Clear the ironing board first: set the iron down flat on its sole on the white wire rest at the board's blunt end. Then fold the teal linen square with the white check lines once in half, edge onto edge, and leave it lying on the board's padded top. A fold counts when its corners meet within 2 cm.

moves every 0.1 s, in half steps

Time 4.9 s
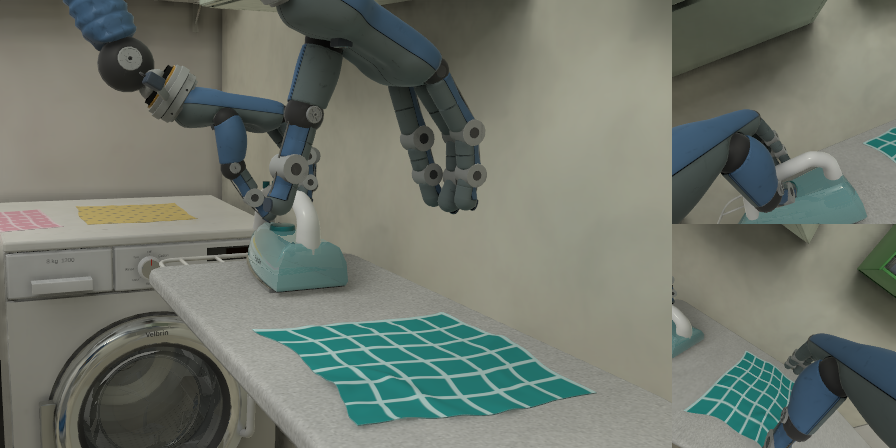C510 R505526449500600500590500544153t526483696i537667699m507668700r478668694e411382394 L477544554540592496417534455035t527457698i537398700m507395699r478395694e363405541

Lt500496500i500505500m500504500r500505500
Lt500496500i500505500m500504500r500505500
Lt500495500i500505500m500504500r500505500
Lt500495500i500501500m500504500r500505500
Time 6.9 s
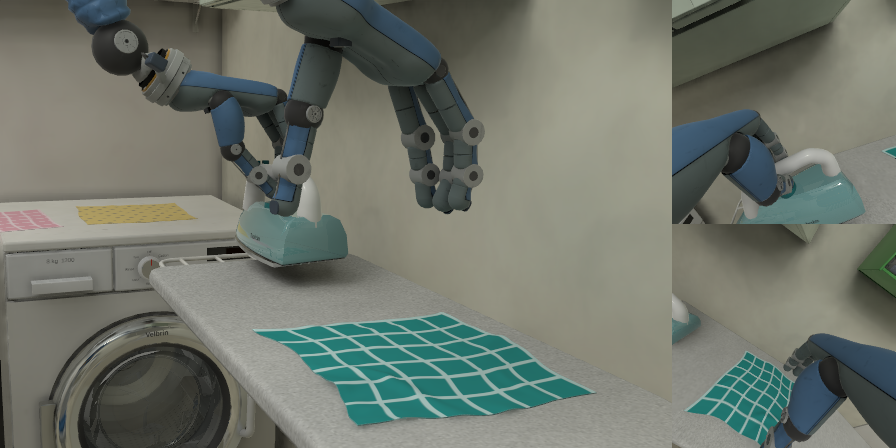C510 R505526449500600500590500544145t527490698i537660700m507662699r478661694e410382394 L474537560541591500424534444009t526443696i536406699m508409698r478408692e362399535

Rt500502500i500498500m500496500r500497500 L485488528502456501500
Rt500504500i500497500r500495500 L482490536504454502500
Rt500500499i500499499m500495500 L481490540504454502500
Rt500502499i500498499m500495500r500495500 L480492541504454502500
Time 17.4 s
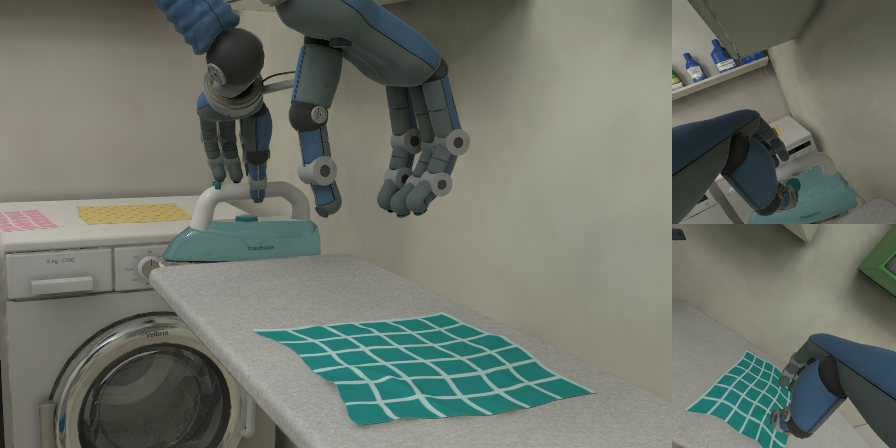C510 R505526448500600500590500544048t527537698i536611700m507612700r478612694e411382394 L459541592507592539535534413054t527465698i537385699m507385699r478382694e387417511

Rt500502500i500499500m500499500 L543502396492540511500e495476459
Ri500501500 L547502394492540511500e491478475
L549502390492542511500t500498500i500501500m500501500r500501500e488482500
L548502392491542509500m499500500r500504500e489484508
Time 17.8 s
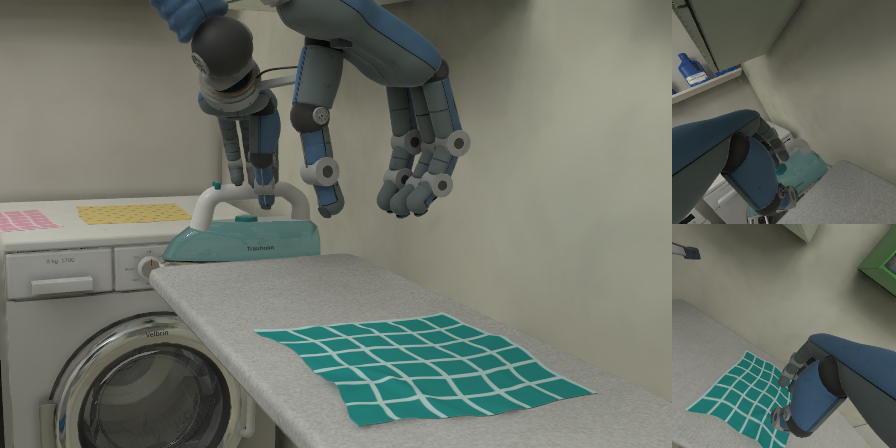C510 R505526448500600500590500544045t527539698i537611700m507610700r478612694e411382394 L469541571510594532508532405053t527465698i537385699m507386699r478384693e386412505

L550504393491542509500t501489498i500505499m500503499e490486501
L550504393488544509500t500497500i500504500m500503500e492486493
L549504390490544510500t500492499i500504500
L549504394491544509500t499504501i500498501m500499501
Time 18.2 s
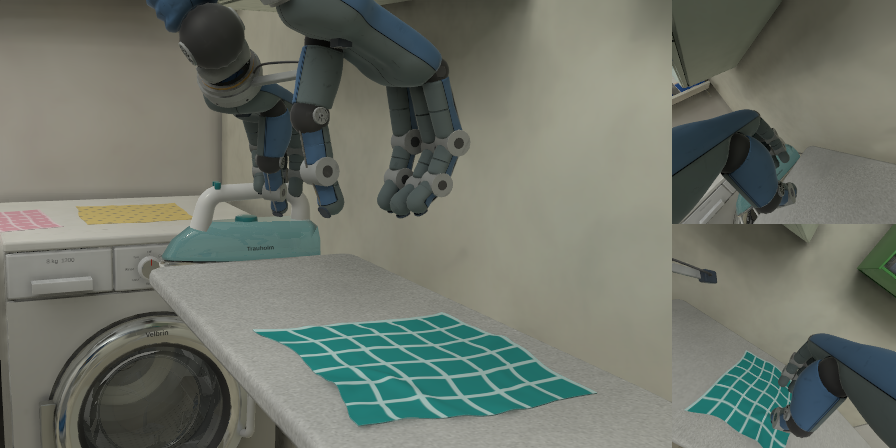C510 R505526448500600500590500544046t527539698i537611700m507610700r478612694e411382394 L478542552511596525481527405043t527458697i537390699m507389699r478388693e384409503

L547504398491542509500t499503500i500500501m500501500
R509508491 L542506407491542509500m500501500
R527518480 L540508415488542509500t500501500i500501500
R547530469500502500500 L537512420488544509500
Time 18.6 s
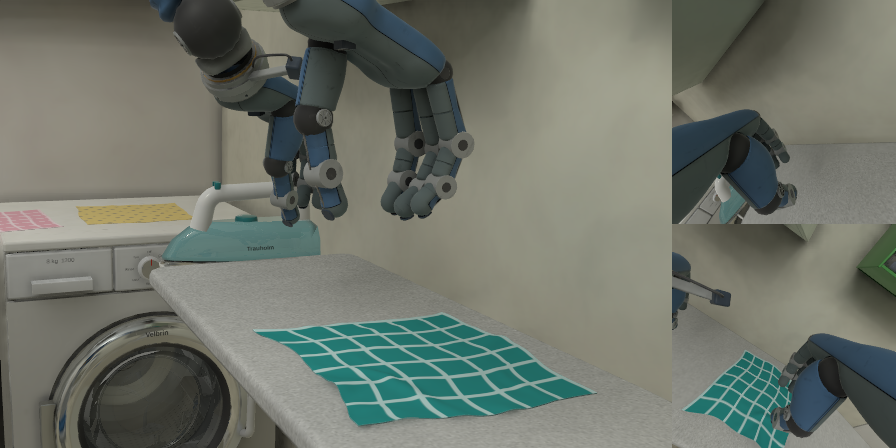C510 R507527447500600500590500544046t527539698i537611700m507610700r478612694e412383394 L486542535510598518456520413046t526461698i537389700m507389699r478388693e384408503

R560538458 L536514426489544508500
R567542453 L535516424491542509500e504510518
R570542452501504498500 L537518420492540507500e508518514
R568546451 L541524409492536507500e518530508
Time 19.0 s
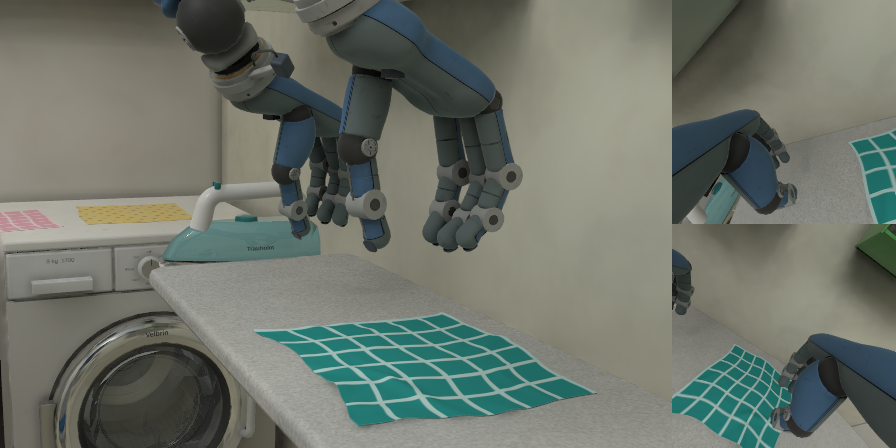C510 R519534440499600500590501543046t527539698i537611700m507610700r478612694e424389388 L492545521507599511434513426046t526461698i537389700m507389699r478388693e384409505

R564552453502504496500 L545532402492534507500e526542503
R559562459 L548542396492534507500e534554500
R551572466 L549548394492536507500e536562501
R538582473501502498500 L546550400490536506500e537566504
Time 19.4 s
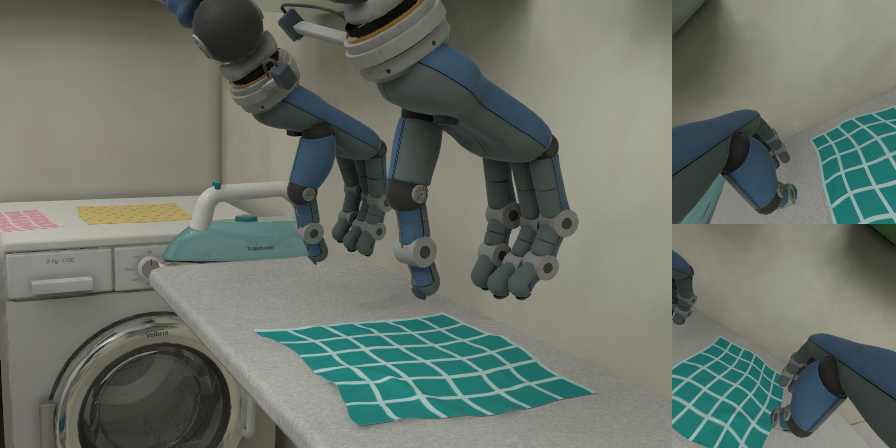C510 R530544432499600500591501542046t527539698i537611700m507610700r478612694e436397382 L501551503503600506419505441046t526461698i537389700m507389699r478388693e389417505

R527586480 L540550410491534504500
R515578490 L531542431492530502500
R505564496 L521534450493522501500
R499540502 L511520472496514500500
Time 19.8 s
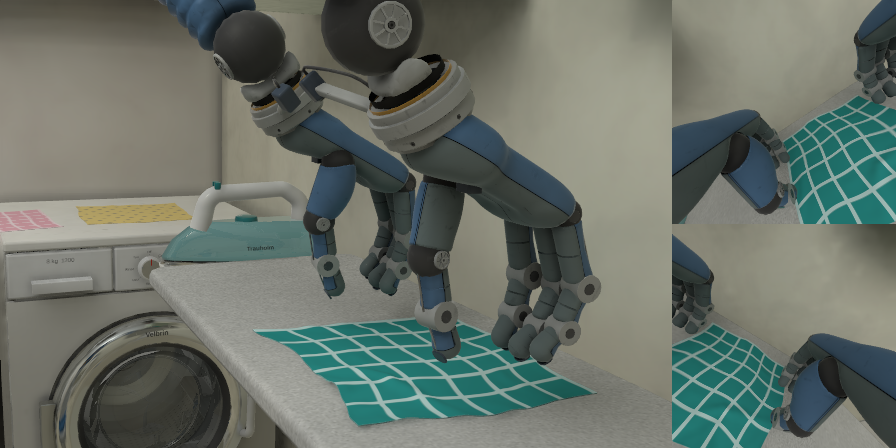C510 R534556429499600500591501541046t527539698i537611700m507610700r478612694e444407381 L506559490499600502410500456046t526461698i537389700m507389699r478388693e393426506

hold
hold
R496500500
hold
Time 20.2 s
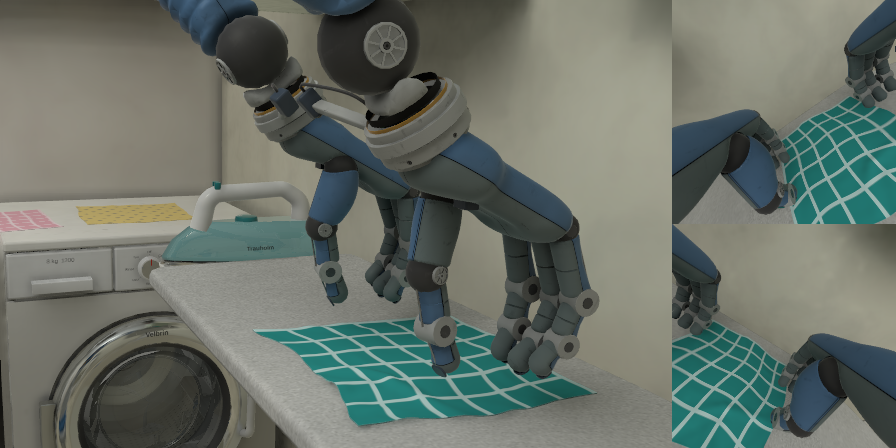C510 R534560429500600501591500541046t527539698i537611700m507610700r478612694e445408382 L507560487499600500408500460046t526461698i537389700m507389699r478388693e394428506

hold
L497502501
hold
R496500503 L496502503
hold
R496498503
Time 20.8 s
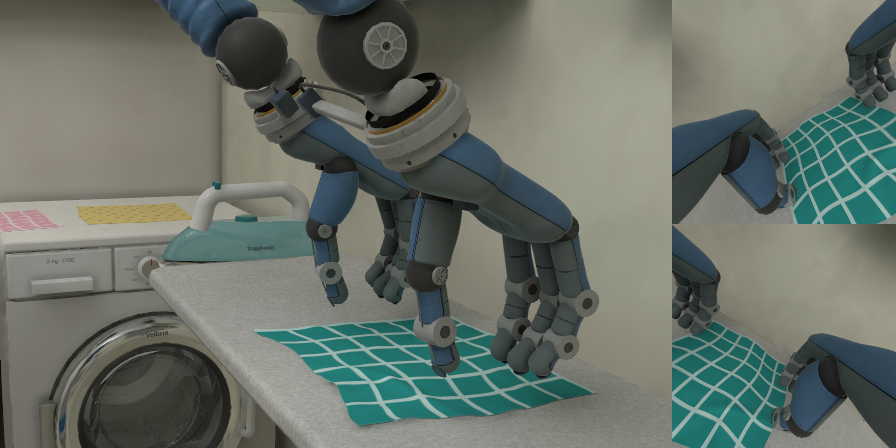C510 R534560430500600501591500541046t527539698i537611700m507610700r478612694e445408382 L508560487500600500409500460046t526461698i537389700m507389699r478388693e394428506

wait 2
R497500501
hold
R498504504 L497504501
R500516504 L501512503
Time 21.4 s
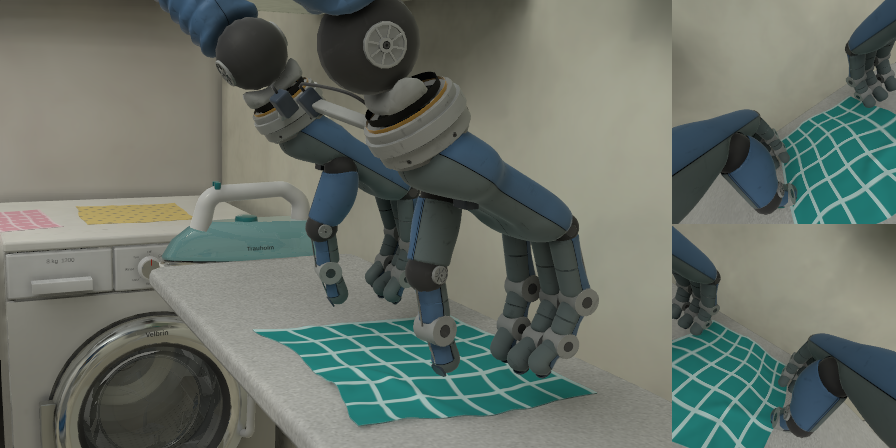C510 R534560430500600501591500541046t527539698i537611700m507610700r478612694e445408382 L508560487500600500409500460046t526461698i537389700m507389699r478388693e394428506

R499530506498502499500 L503520504
R501542507 L506526506
R501546507 L507524504
R500540504 L504514505
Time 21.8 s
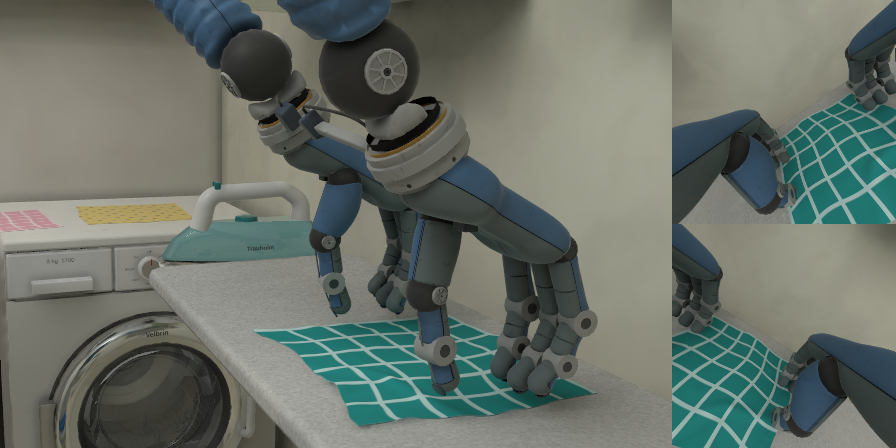C510 R534566431500600500592500540046t527539698i537611700m507610700r478612694e447413385 L509564488499600500409499460046t526461698i537389700m507389699r478388693e395431507

R499530502 L501506503499500497500
R496520500
R496514500m500501500 L496502500
R496512500 L497504501
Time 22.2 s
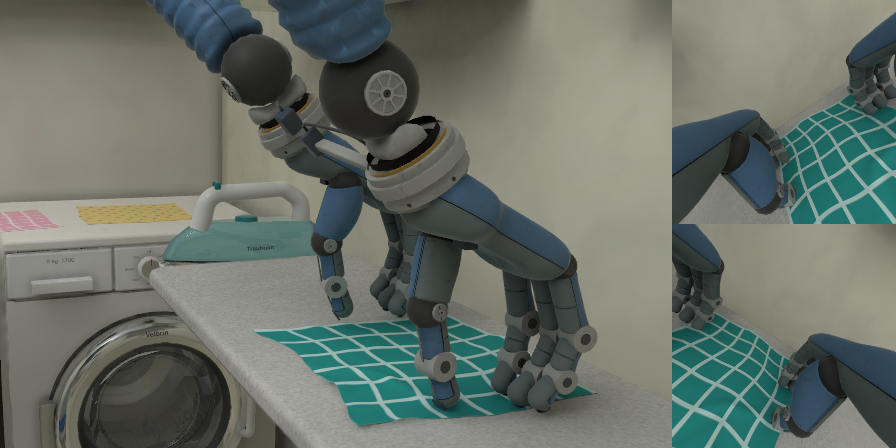C510 R535569431500600500592500540046t527539698i537611700m507610700r478612694e448415386 L509565488500600500408500460046t526461698i537389700m507389699r478388693e396432506

R496508500 L497506501
L497506501
Rt499501500m499501500 L497504501
R494506499
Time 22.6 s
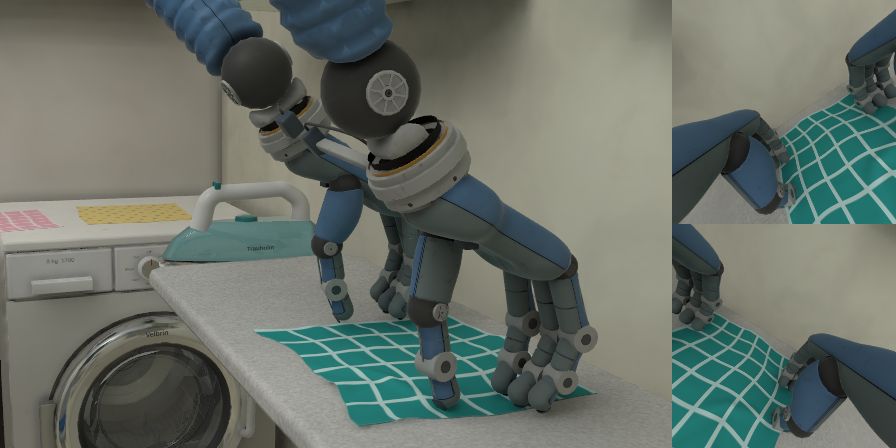C510 R535569431500600500592500540046t527538698i537611700m507610699r478612694e448415386 L509566488500600500409500460046t526461698i537389700m507389699r478388693e396432506

hold
Rm500501500
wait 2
L497502501
R496506500 L497506501
Rm501500500 L497508501
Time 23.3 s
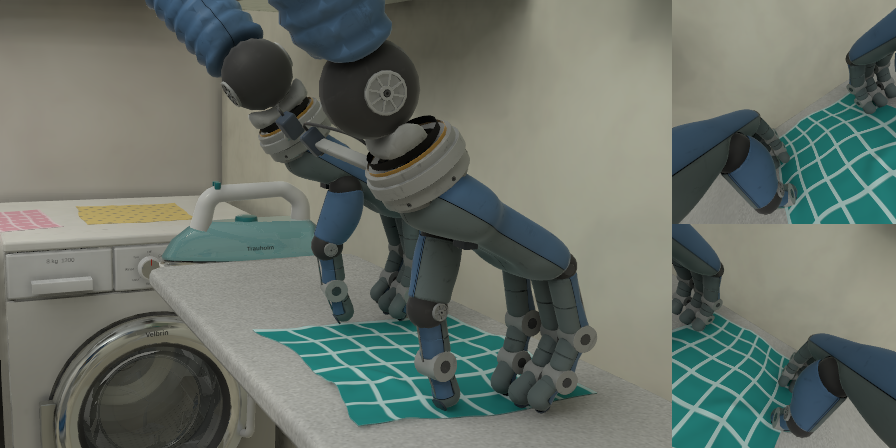C510 R535569431500600500592500540046t526539698i537611700m507611699r478612694e448415386 L509566488500600500409500460046t526461698i537389700m507389699r478388693e396433506

hold
hold
Ri500499500 L496502503
Rt499500499
L497504501
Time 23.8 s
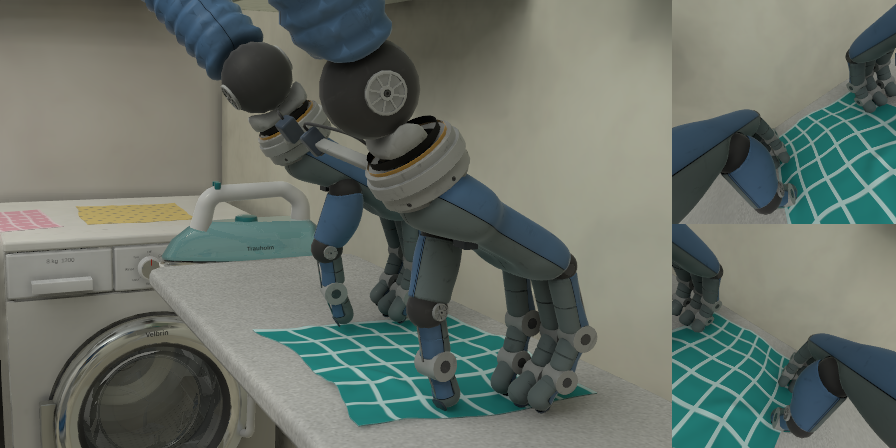C510 R535569431500600500592500540046t526539698i537611700m508611699r478612694e448415386 L509567488500600500409500460046t526461698i537389700m507389699r478388693e396433506

L497502501
Rm499500500
Rt501499501
R496504500t501501500i500498500r500494500
Rt501505500i500496500m500499500
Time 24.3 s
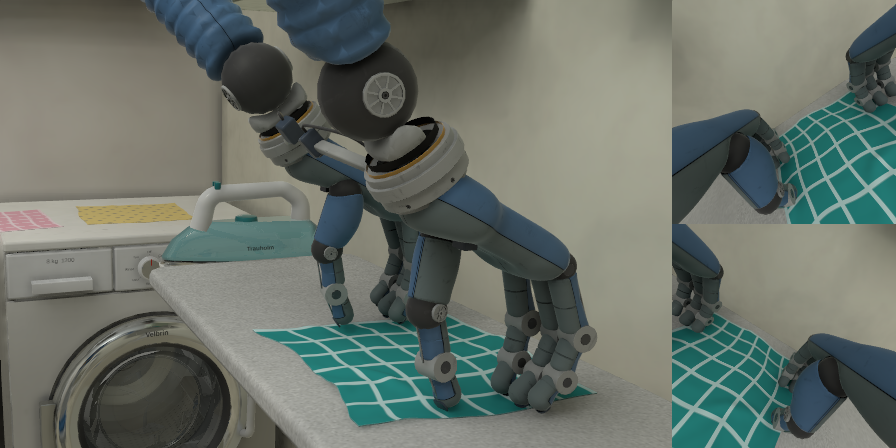C510 R535569431500600500592500540045t526539698i537610700m507611699r478611694e448415386 L509567488500600500409500460046t526461698i537389700m507389699r478388693e396433506

Rt501507499i500495499m500498500 L496504500
R494506499t501505499r500498500 L496508500
R494506499t500501500m500498500r500498500 L496512500
Rt500499500i500499500 L497512501
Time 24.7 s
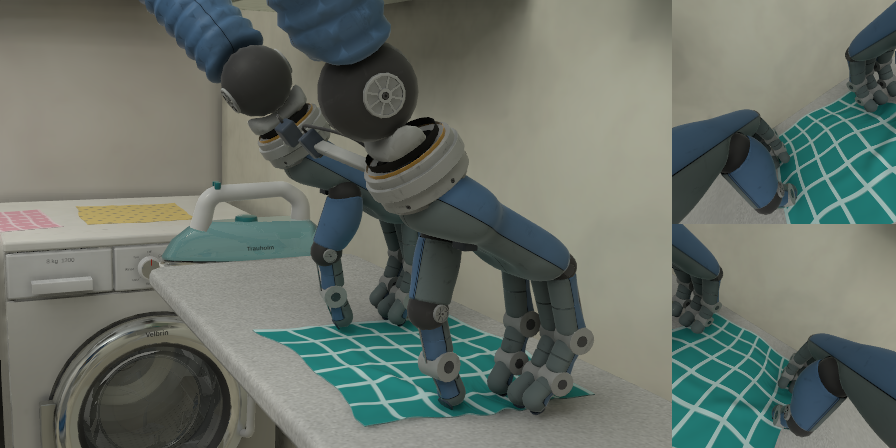C510 R535569431501600500592499540037t527545697i537606699m507610699r478605694e448415386 L509568488500600500409500460046t526461698i537389700m507389699r478388693e396434506

R496506500t500497501i500501501m500499500 L497510501
Rt499496501r500499500
L496504500
Rr500499500
Ri500501500m500499500r500499500
hold
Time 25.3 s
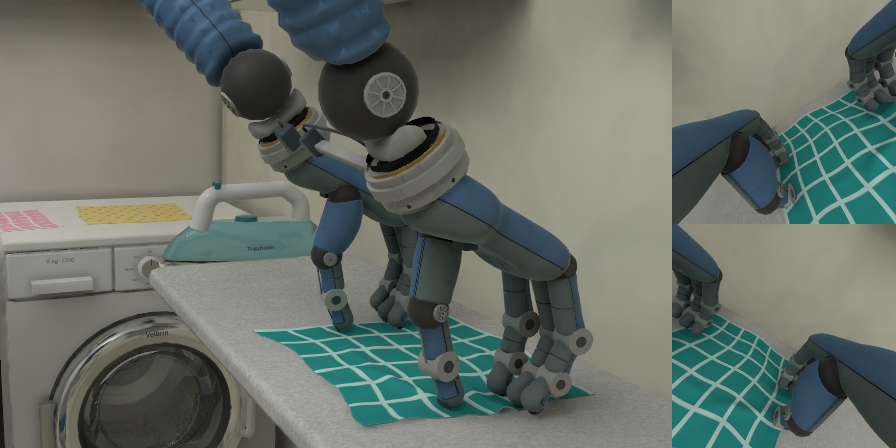C510 R535569431500600500592500540038t527543697i537606699m507608699r478603693e448415386 L509569488500600500409500460045t526461698i537390700m507389699r478388693e397434506

hold
Rt500503500i500499500m500499500 Lt500496500i500505500m500504500r500504500
Rt501514497i500493498m500496499
Rt502526493i500486496m501492498 Li500506500m500504500r500504500
Rt503531490i500482495m501490497r500499500 L496506500t500497500i500506499m500504500r500504500
